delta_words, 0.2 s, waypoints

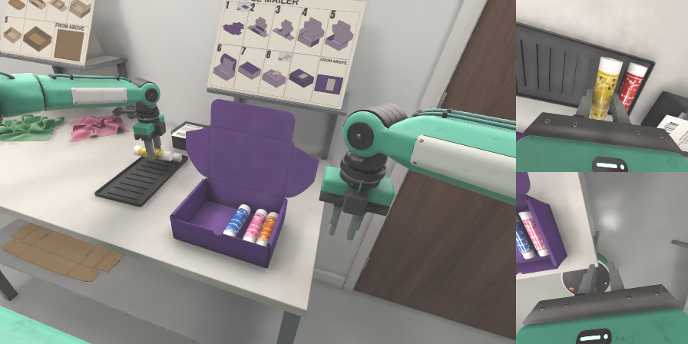R 186 358 355, 1 100 0, 95 -1 -30, 24. L -319 461 773, 1 100 0, 18 0 98, 33. Base. Camera 521, 4 55 83, 100 -7 0

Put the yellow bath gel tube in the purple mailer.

R near 1 L right 4 up 49 near 25 cw 6 close 32 B500500500
